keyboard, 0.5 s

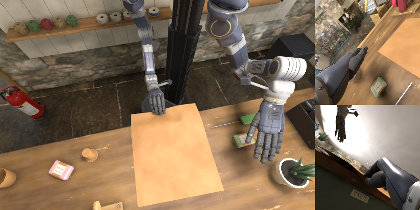R 23 705 352, 20 34 -92, 7 -94 -33, 0, tips 14 39 125, 21 50 126, 4 48 126, -12 47 122, -27 49 110. L 338 553 194, -1 100 -5, 14 6 99, 30, tips 56 -104 74, 27 -143 97, 4 -153 102, -18 -145 98, -39 -120 89. Camera 1608, 0 87 48, 100 0 0

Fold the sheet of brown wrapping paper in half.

R> d3 r60 s9 i14 j3
